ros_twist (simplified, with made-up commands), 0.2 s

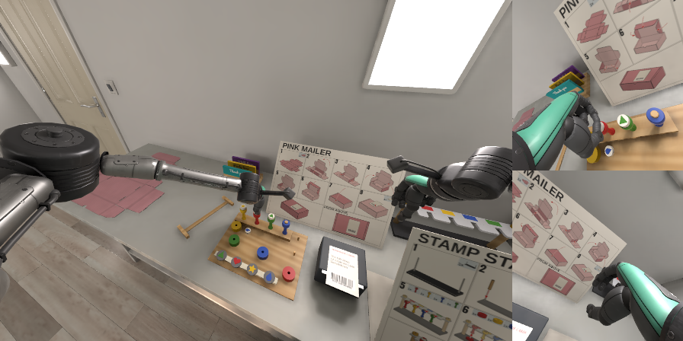R 487 -311 217, 1 1 -100, 95 -31 0, 35, tips 15 22 124, 24 72 125, 6 72 125, -10 40 66, -22 39 60. L 541 72 93, 0 0 -100, -100 -3 0, 0, tips 17 -42 106, 19 -51 107, 7 -45 63, -11 -43 56, -22 -42 51. Base. Head 9 31. Camera 120 14 571, 80 13 -58, 15 -99 -1

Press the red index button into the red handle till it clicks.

right_twist: {linear: {x: 0.000, y: 0.000, z: 0.000}, angular: {x: 0.00, y: 0.00, z: 0.00}}
right_gripper: {position: 0.035}
right_thumb: {thumb_x: 0.000, thumb_y: 0.000, thumb_z: 0.000}
right_index: {index_x: 0.000, index_y: 0.000, index_z: 0.000}
right_middle: {middle_x: 0.000, middle_y: 0.000, middle_z: 0.000}
right_ring: {ring_x: 0.000, ring_y: 0.000, ring_z: 0.000}
right_little: {little_x: 0.000, little_y: 0.000, little_z: 0.000}
left_twist: {linear: {x: 0.007, y: 0.034, z: -0.052}, angular: {x: 0.00, y: 0.00, z: 0.00}}
left_gripper: {position: 0.000}
left_thumb: {thumb_x: 0.000, thumb_y: 0.000, thumb_z: 0.000}
left_index: {index_x: 0.000, index_y: 0.000, index_z: 0.000}
left_middle: {middle_x: 0.000, middle_y: 0.000, middle_z: 0.000}
left_ring: {ring_x: 0.000, ring_y: 0.000, ring_z: 0.000}
left_little: {little_x: 0.000, little_y: 0.000, little_z: 0.000}
cmd_vel: {linear: {x: 0.000, y: 0.000}, angular: {z: 0.00}}
head: {pan: 0.00, tilt: 0.00}
